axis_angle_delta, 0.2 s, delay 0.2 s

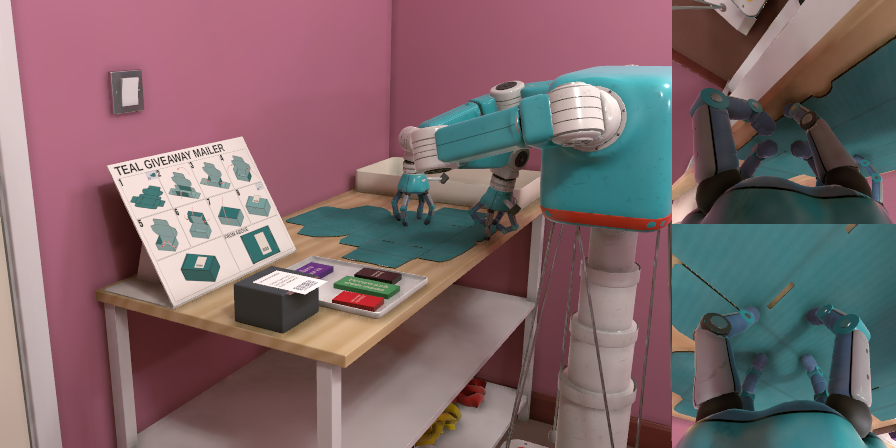R 533 -102 15, 0 0 -100, 1 100 0, 70, tips 0 -42 123, 40 0 123, 0 41 123, -39 0 123. L 303 -65 16, 21 -6 -98, 1 100 -6, 14, tips 0 8 126, 20 0 91, 0 -19 91, -20 0 91. Base. Camera -276 1642 535, 50 -82 -27, -86 -52 0

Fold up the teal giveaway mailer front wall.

right position: -0.1 -0.2 -1.7; rotation: 0.99 -0.16 0.04 0.4; gripper: 7.1; thumb: 0.0 0.0 0.0; index: -0.8 0.0 0.1; middle: 0.0 0.1 0.0; ring: -0.6 0.0 0.1
left position: 1.2 0.2 1.0; rotation: 0.03 -1.00 0.03 15.2; gripper: 2.3; thumb: 0.0 0.8 0.3; index: 0.0 0.0 0.1; middle: 0.0 0.0 0.0; ring: 0.0 0.0 0.1
base: 0.0 0.0 0.0
